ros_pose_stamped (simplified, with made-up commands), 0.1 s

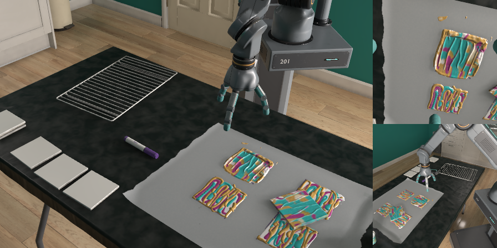R 497 -291 152, -2 -1 -100, 89 45 -2, 142, tips 0 -82 147, 71 41 147, -71 41 147. Camera 1498 -569 839, -81 10 -58, 12 99 2
pose: {position: {x: 0.4966, y: -0.2913, z: 0.1519}, orientation: {x: -0.525, y: -0.851, z: 0.007, w: 0.005}}
gripper: {position: 0.1421}
thumb: {thumb_x: 0.0000, thumb_y: -0.0818, thumb_z: 0.1467}
index: {index_x: 0.0707, index_y: 0.0407, index_z: 0.1467}
middle: {middle_x: -0.0707, middle_y: 0.0408, middle_z: 0.1467}

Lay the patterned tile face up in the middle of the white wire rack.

pose: {position: {x: 0.5247, y: -0.2729, z: 0.1441}, orientation: {x: -0.607, y: -0.794, z: 0.006, w: 0.006}}
